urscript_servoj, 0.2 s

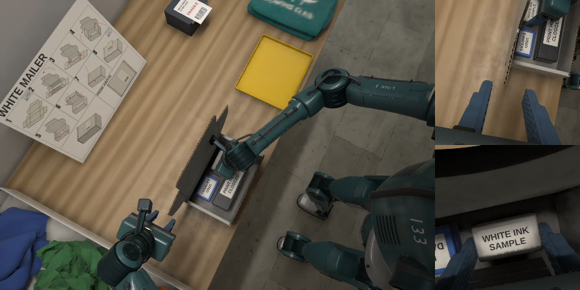R joints 58 6 -81 73 44 -79 67, 508 20 826, 26 0 -97, 0 -100 0, 69. L joints 99 47 -105 72 122 -75 -71, 555 252 1040, 0 -43 -90, -100 0 0, 36. Torso joints 451. Base. Camera 424 206 1824, 12 -22 -97, -89 -45 -1
servoj([1.0079, 0.1101, -1.4152, 1.2720, 0.7671, -1.3814, 1.1766]) # right
rq_move(95) # right
servoj([1.7291, 0.8216, -1.8312, 1.2556, 2.1363, -1.3056, -1.2368]) # left
rq_move(172) # left
set_torso([0.451])
set_base([0.000, 0.000, 0.0000])

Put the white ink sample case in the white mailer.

rq_move(61) # right
set_base([0.000, 0.000, -0.0006])
